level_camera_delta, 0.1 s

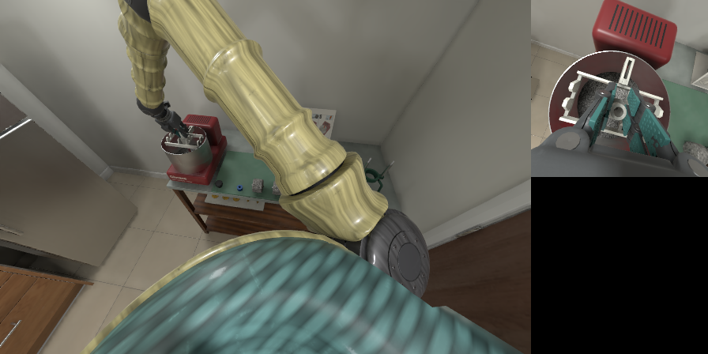R -417 562 724, 6 90 43, 99 0 -13, 21. Base. Head -39 52. Camera 841, 0 79 61, 100 0 0

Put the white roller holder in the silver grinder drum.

R500510500500500500480 B500500500
